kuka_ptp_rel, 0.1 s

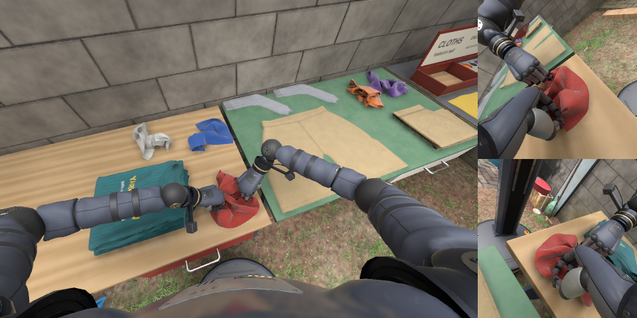R joints 41 27 -66 80 87 -77 -89, 413 -76 813, -1 1 -100, -62 79 1, 0, tips 14 42 120, 20 55 123, 6 43 68, -10 40 60, -21 40 55. L joints 45 43 -91 108 45 -35 4, 373 57 814, 0 0 -100, -34 94 0, 0, tips 15 -39 122, 17 -52 123, 7 -43 69, -10 -40 61, -21 -39 55. Torso joints 795. Base. Head -5 55. Camera 121 -6 1495, 57 -5 -82, -9 -100 0

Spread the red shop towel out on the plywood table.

R: PTP_REL {A1 -0.05, A2 -0.01, A3 -0.04, A4 0.32, A5 -0.12, A6 0.06, A7 0.32}
R: SET_thumb({thumb_x -0.3, thumb_y 2.4, thumb_z -1.8})
R: SET_index({index_x 0.8, index_y -3.0, index_z -2.0})
L: PTP_REL {A1 -0.02, A2 0.02, A3 0.01, A4 0.05, A5 -0.06, A6 -0.01, A7 0.03}
L: SET_thumb({thumb_x 0.9, thumb_y -1.1, thumb_z -0.4})
L: SET_middle({middle_x 0.0, middle_y -0.1, middle_z -1.7})
L: SET_ring({ring_x 0.1, ring_y 0.0, ring_z -1.7})
